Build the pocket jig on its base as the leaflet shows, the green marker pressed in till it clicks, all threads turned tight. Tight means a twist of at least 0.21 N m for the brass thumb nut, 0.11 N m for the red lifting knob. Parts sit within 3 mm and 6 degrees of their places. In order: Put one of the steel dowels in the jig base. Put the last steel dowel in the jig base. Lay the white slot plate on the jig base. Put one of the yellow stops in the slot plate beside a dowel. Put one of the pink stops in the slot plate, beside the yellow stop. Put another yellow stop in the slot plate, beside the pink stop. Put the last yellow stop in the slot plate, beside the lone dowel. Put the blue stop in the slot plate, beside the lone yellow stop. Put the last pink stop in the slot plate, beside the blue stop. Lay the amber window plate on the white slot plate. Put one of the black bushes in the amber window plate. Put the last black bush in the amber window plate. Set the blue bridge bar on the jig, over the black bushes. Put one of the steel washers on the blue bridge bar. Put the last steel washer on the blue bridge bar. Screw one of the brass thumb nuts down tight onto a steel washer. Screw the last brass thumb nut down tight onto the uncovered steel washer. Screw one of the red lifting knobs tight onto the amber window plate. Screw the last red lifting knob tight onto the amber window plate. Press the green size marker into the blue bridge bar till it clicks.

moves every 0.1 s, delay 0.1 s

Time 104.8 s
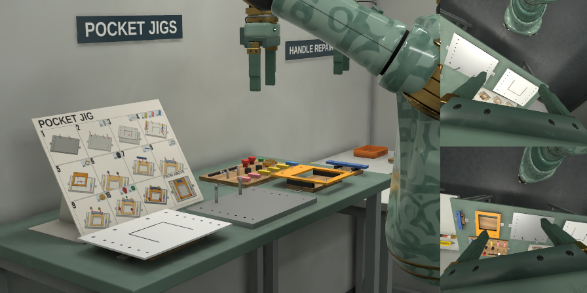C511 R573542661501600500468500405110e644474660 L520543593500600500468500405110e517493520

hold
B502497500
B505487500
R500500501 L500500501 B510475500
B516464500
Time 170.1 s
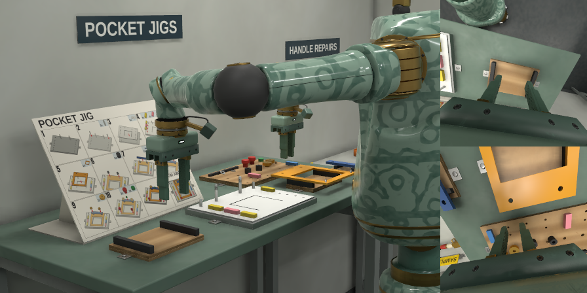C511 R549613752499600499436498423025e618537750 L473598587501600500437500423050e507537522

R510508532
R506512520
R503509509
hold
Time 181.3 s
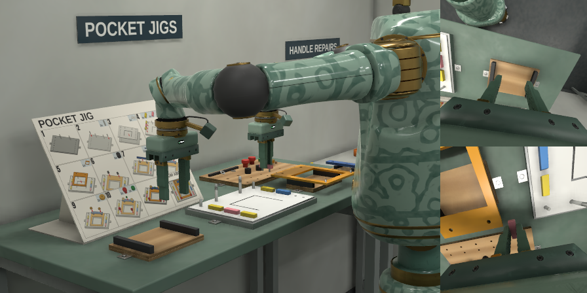C511 R531612709500600499436499423013e591539746 L473598587501600500437500423050e507536522

R521499453
R521500453
R522501454
R521501454
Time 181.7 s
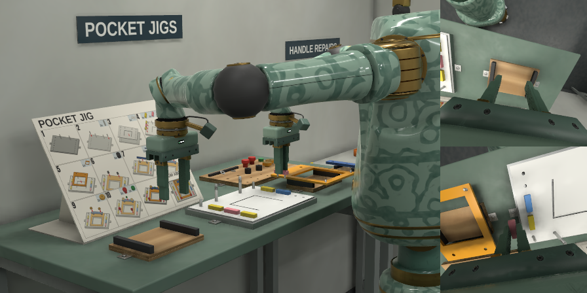C511 R540611689501600499436500423013e586539744 L473598587501600500437500423050e506537522

R520504457
R517506463
R512510475
R507511486
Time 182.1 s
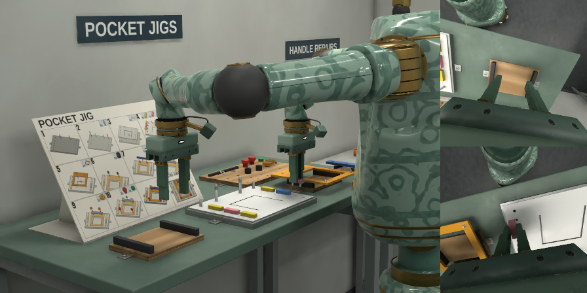C511 R548613672501600499436500423013e575542738 L473598587501600500437500423050e506537522

R503507494
R501503498
hold
hold
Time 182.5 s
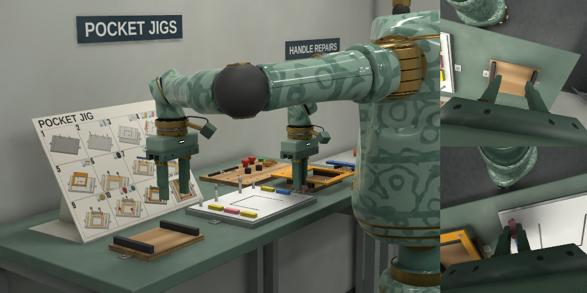C511 R549616670501600499436500423013e572545736 L473598587501600500437500423050e506537522

R500503500
R500507500
R500507500
R500505500
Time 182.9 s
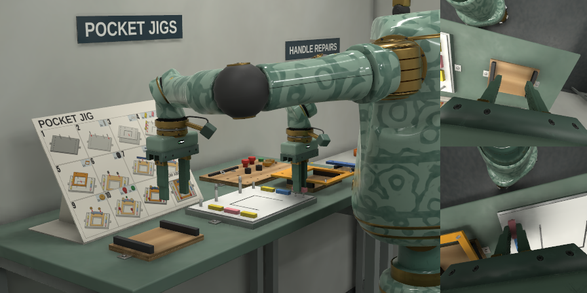C511 R549618670501600499436500423013e572546736 L473598587501600500437500423050e506537522

R500504500
R500505500
R501505500
R501505500
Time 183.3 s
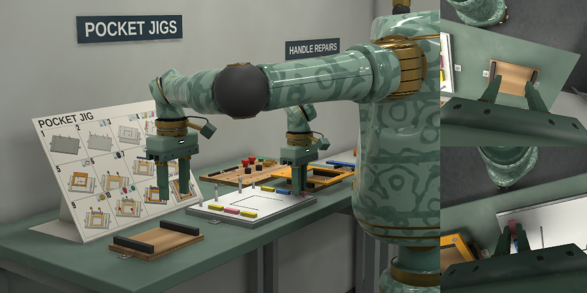C511 R549621670501600499436500423013e573547736 L473598587501600500437500423050e506537522

hold
R500501500
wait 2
R500500500500500500540
R500499500500500500540
